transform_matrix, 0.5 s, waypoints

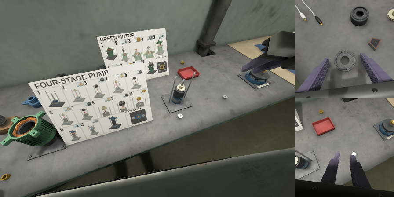R 409 -446 281, 52 -23 -82, -41 -91 -1, 28. L 273 700 30, 17 49 -86, 94 -34 0, 84. Base. Camera 144 -12 529, 60 -10 -79, -16 -99 0
right matrix: 0.748 -0.408 0.524 0.409 -0.337 -0.913 -0.229 -0.446 0.571 -0.006 -0.821 0.281; gripper: 0.028
left matrix: 0.294 0.940 0.174 0.273 0.805 -0.342 0.485 0.700 0.516 -0.002 -0.857 0.030; gripper: 0.084
base: 0.000 0.000 0.000

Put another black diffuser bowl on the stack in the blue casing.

right matrix: 0.748 -0.408 0.524 0.409 -0.337 -0.913 -0.229 -0.446 0.572 -0.006 -0.821 0.282
left matrix: 0.295 0.940 0.174 0.273 0.809 -0.342 0.478 0.700 0.509 -0.001 -0.861 0.028; gripper: 0.044
